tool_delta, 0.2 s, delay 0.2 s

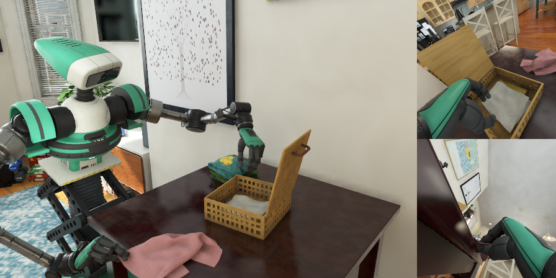R -261 609 781, 95 23 -20, 23 -97 -3, 0, tips 15 39 126, 23 49 125, 6 48 126, -10 40 63, -21 40 56. L 118 465 1071, -17 97 -16, -49 6 87, 36, tips 15 -21 124, 24 -72 125, 7 -72 125, -10 -40 66, -22 -39 60. Camera 1352, -1 32 95, 100 3 0

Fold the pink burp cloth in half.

R500500500500500500501t501522492i497490496m499490495r500500496l500500497 L500500500500500500499t500500500i501500501r500499500l500500500
